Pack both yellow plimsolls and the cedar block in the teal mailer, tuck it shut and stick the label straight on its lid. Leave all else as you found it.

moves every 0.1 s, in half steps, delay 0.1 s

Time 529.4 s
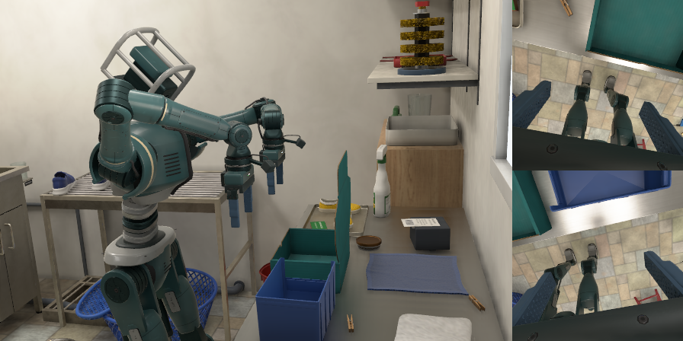C514 R487611592501600500474500403110e420530567 L511617682500600500475500403110e507567756

R452530484524542511460e456556448 L466526544489484544460
R433544489539564517460e434572440 L449528558477474567461
R430548502550578519460e416586442 L441516557466466580500
R445544521561580516460e405604445 L453490540455458582500
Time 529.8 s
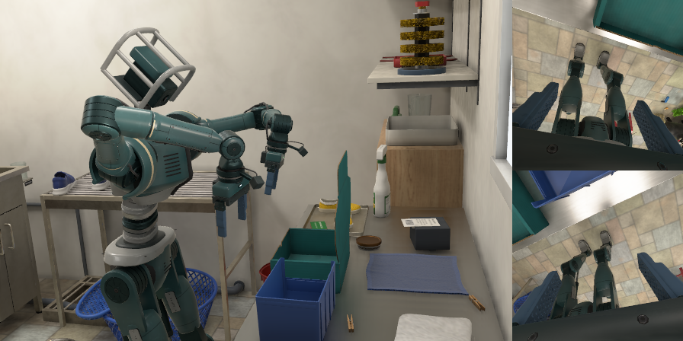C514 R479616589496599517449512415090e412540558 L504621689473596490487486402089e503574768

R468532533564576510460e407620456 L474466518447452572500
R497516538559564504460e428610473 L504452502451452554500
R519502536550550499461e449588487 L527450492459454538500
R529494533546544497500e466554496 L538448487462456530500
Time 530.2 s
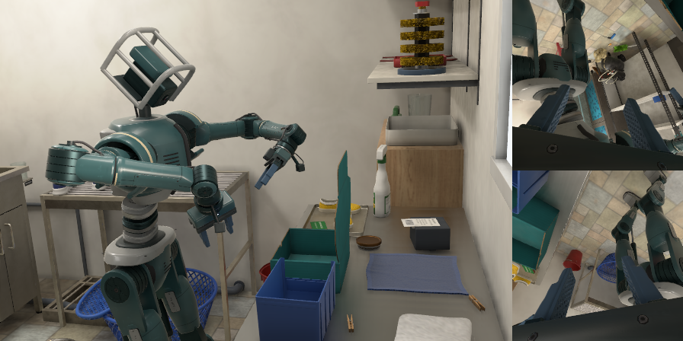C514 R471623595510581558413535466054e394563549 L498616694442561446533456416068e490585787

R552480530555550492500e474530500 L564434488458448528500
R580462526566562486500 L598416489451434528500
R609448508570570485500 L627412496451426526500
R628438488573572486500 L637416506459428522500e475498520
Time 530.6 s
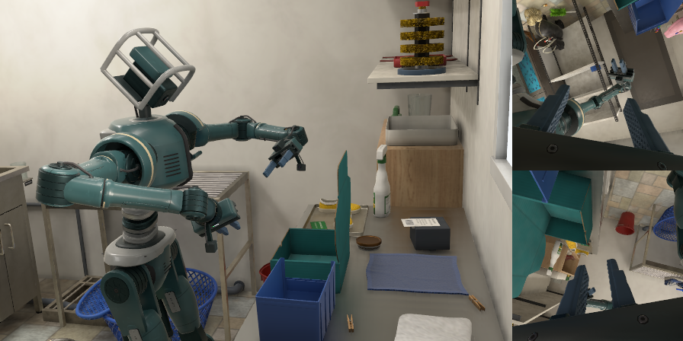C514 R482619601540551576412544517024e388572548 L512602692461526412570446453068e482588795

R635436465570570488500 L642426518465430520500
R637440448565568495500 L642434528469432519500
R628450440560564501500 L638446539472436520500
R618462437555558508500 L627456545476442519500
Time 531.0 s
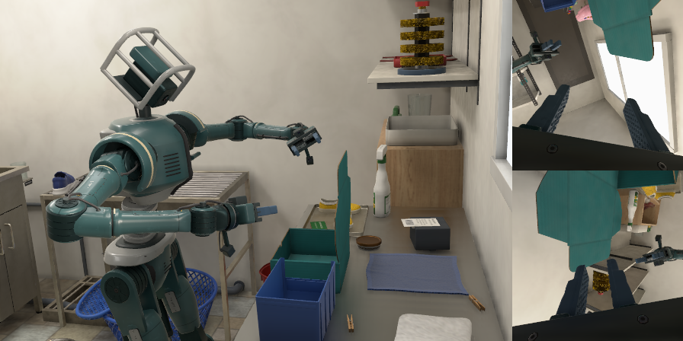C514 R509606595579510561439525575024e392594549 L542585696509498400588453509068e479588797

R606476437551552513500 L613466546481448521500
R589488445544544516500 L596476544485454520500
R574500452539538520500e559470494 L583484541486460518500
R566506455536534523500e560472498 L579488542488462517500
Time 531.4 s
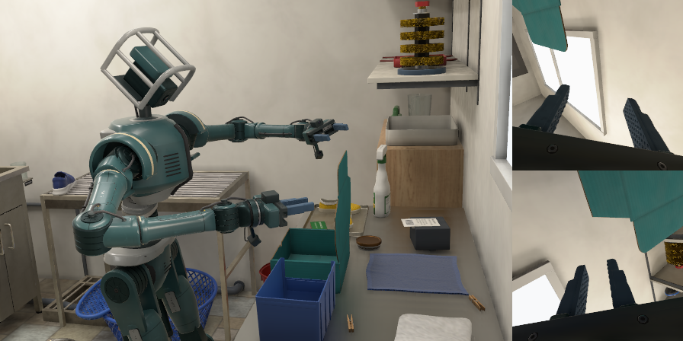C514 R532601584595501530470488595024e406599549 L566578706547488412582470548068e479589797

R569518458540536532500e568470502 L588494553486456524500
R573528460548540538500e580466508 L598502566485448532500
R571536467556542548500e588462515 L601514576484444538500
R562544479562544556500e593470524 L599530583485440545500
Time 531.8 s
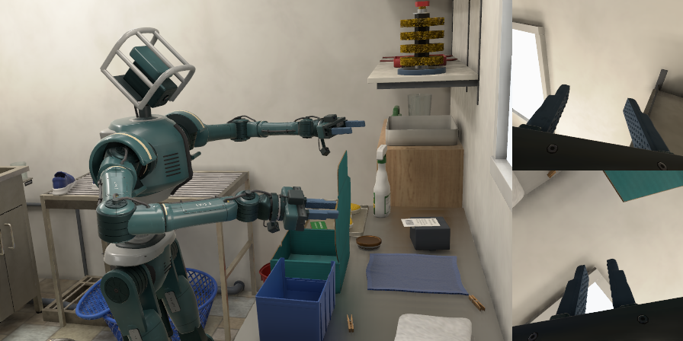C514 R547604575599516506502456590024e421593549 L585577717574491433566490575068e482587795

R546546500565546563500 L586548583485438555500
R526544520567544569500 L566562578486442560500
R504530538566544570500 L543572568487446564500
R485514552565546569500 L521582555488448568500e532456460
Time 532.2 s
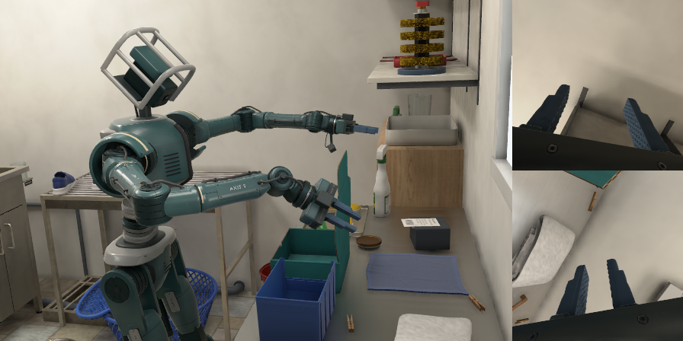C514 R557613574582558494551433553024e440586556 L603586734594517470527518595068e488577790

R471496564562550568500 L496586544489450573500
R461476574560552570500 L473590534487452577500
R459464573552548563500 L450592524485452581500
R466462560540538547500 L431592519483448585500
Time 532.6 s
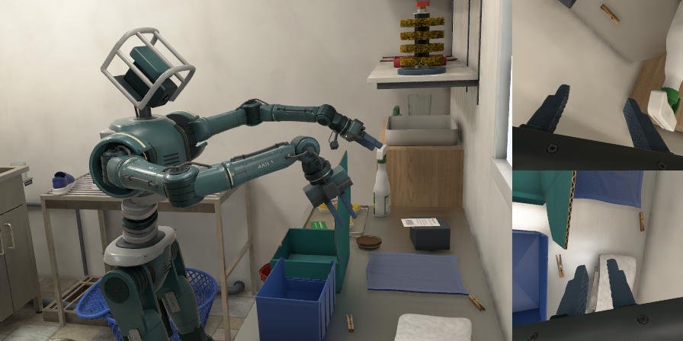C514 R552613587543590508590457499024e457580567 L604604744578563498479530593068e495570781

R477472539524524530500 L419594523480442585500
R490488516511510514500 L416598533477434577500
L426602551477428564500
L442604569480426546500
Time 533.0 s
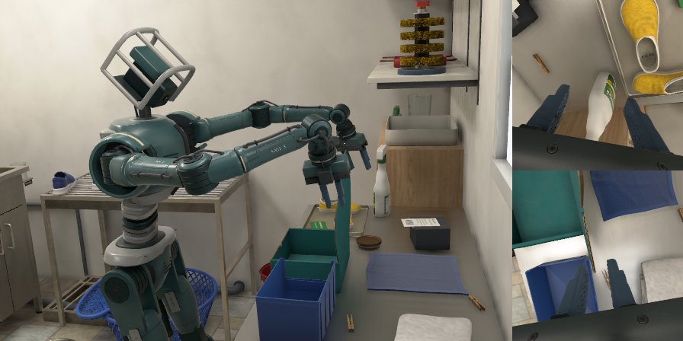C514 R547607596523595521595483475024e463576574 L588624750527596507430515570068e502572770

R500500500 L460594575485434530500
L477570564491452515500
L489542541497470505500
L496518518
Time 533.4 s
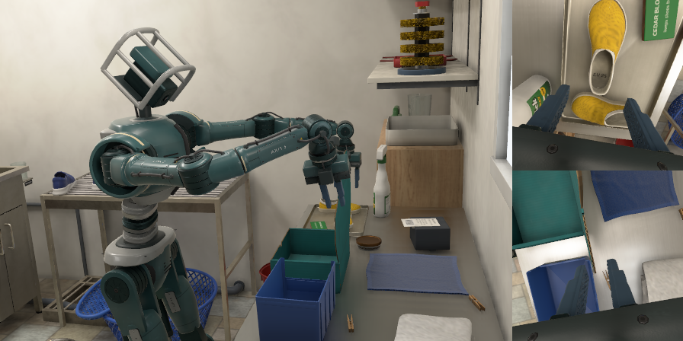C514 R547607596523595521595483475024e463576574 L579643764501600500404501529068e504582767

hold
hold
L497518487500500500500e500500500
L493542472e502508499
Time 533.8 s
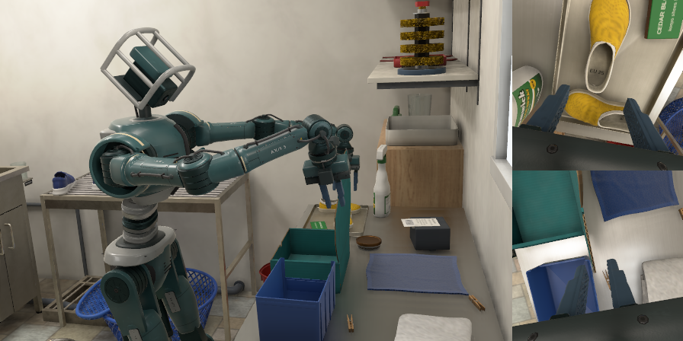C514 R547607596523595521595483475024e463576574 L579646766500600500403500524068e504583767

L491562463
L493570465
L495572478
L498566491500498500500
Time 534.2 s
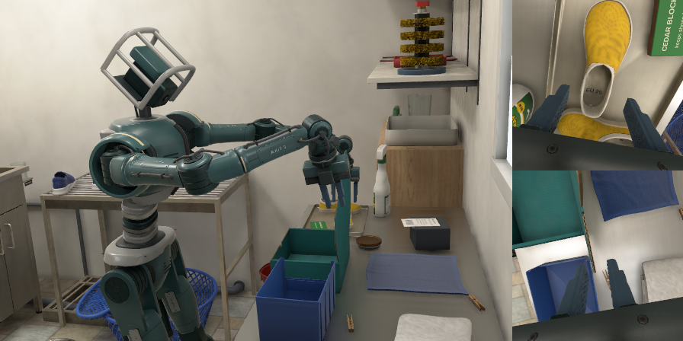C514 R547607596523595521595483475024e463576574 L577657759500600500403500523068e504587766

L499550498
L500534500
L498516501
hold
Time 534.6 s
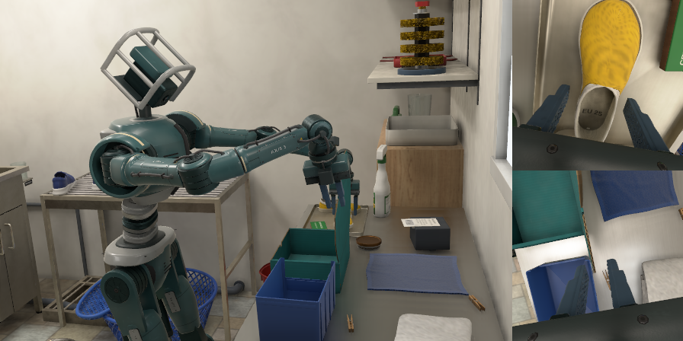C514 R547607596523595521595483475024e463576574 L577668758500600500403500522068e505594762

L500500500
L500500500500500500461
hold
L500500500
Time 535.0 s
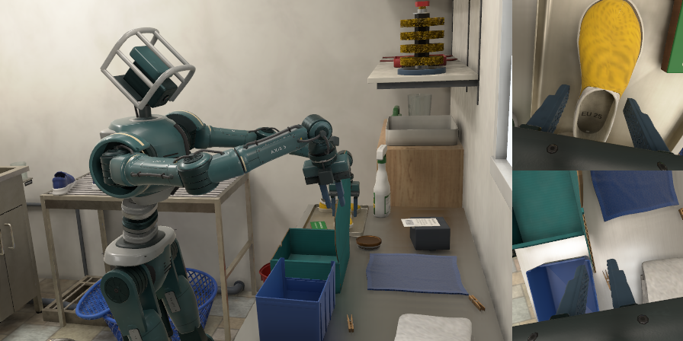C514 R547607596523595521595483475024e463576574 L577669758500600500403500523065e505594762

hold
hold
hold
hold
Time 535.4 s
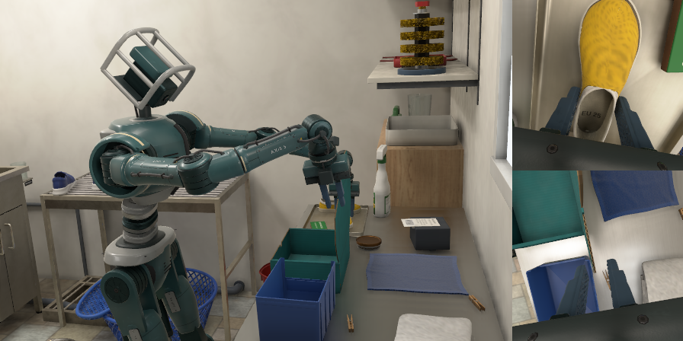C514 R547607596523595521595483475024e463576574 L577669758500600500403500523043e505594762

hold
hold
L502476499
L502446499
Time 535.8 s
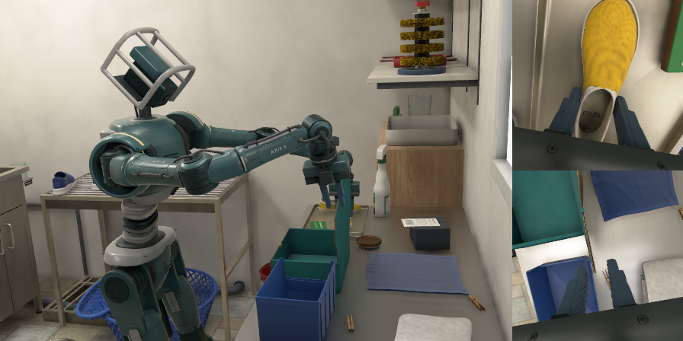C514 R547607596523595521595483475024e463576574 L577669758500600500403500523039e505594762

L499410498500496500500
L491396489500490500500e489440537
Re499498498 L476414463500470500500e484444541
L456446438500450500500e483462539
